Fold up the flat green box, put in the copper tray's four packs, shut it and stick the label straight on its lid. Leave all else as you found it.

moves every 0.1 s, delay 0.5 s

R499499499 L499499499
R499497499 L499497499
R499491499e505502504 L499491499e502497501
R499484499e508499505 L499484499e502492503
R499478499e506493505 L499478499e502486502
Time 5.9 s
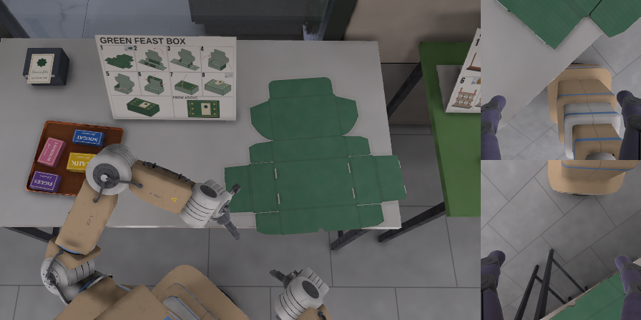C571 R535791259500600500426500567126t500426646i500574647e548708206 L483795309500600500574500433126t500575646i500426647e430711318

R499474499e504489505 L499474499e502483500
R499471499e502487504 L499470500e501480499
R499474500e501485504 L499474499e502481499
R499477499e500483503 L499478499e502482500
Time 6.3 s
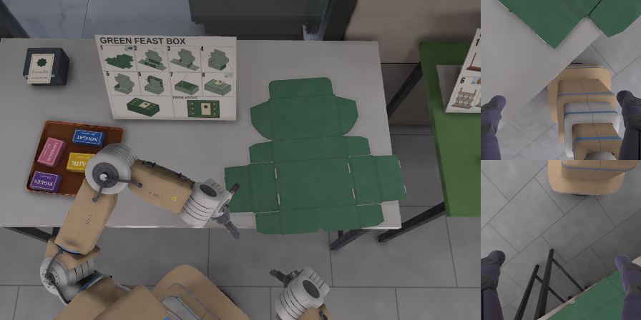C571 R535788259500600500426500567126t500426646i500574647e549707207 L483791309500600500574500433126t500575646i500426647e430709318

R499478499e499481502 L499478499e502483500
R499477499e498480501 L499477499e502482500
R499478499e498480502 L499478499e502483500
R499478499e498480501 L499478500e502483500
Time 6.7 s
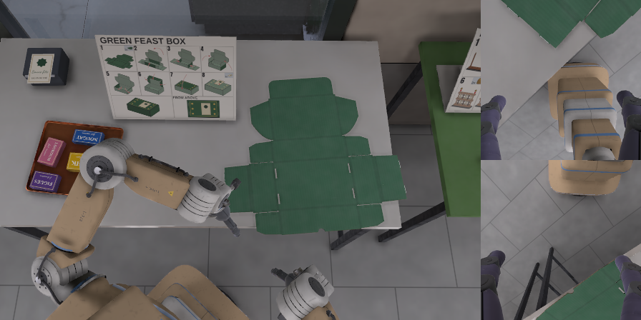C571 R535777259500600500426500567126t500426646i500574647e551701208 L483780309500600500574500433126t500575646i500426647e430700318

R499479499e499481501 L499479500e502484500
R499480499e499481502 L499480499e502484500
R499479500e499480502 L499479499e503484501
R499482500e500481502 L499482499e503486502
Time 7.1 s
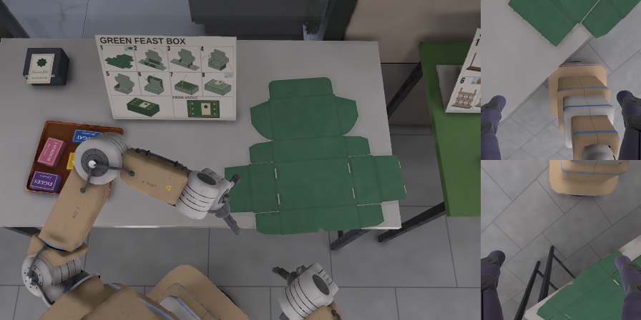C571 R535767259500600500426500567126t500426646i500574647e550693208 L483771309500600500574500433126t500575646i500426647e431692318

R499489499e501488502 L499489499e503492503
Le503500502
hold
hold
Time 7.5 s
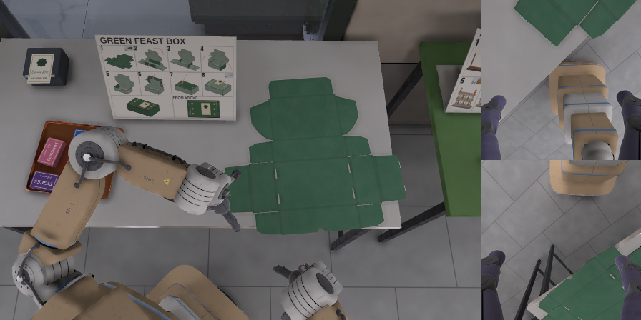C571 R535759259500600500426500567126t500426646i500574647e550684208 L483763309500600500574500433126t500575646i500426647e431685319

hold
hold
B501499501
B504495506
